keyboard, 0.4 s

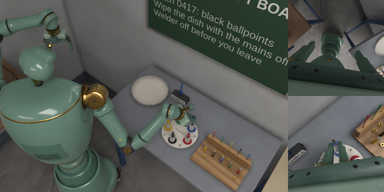R 233 1183 754, 67 71 23, 33 1 -95, 14. L -495 965 1087, 0 100 0, 100 0 0, 110. Base. Camera 2166, -2 79 61, 100 3 0

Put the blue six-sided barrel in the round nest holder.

R> a1 f21 w3 k1 q1 x14
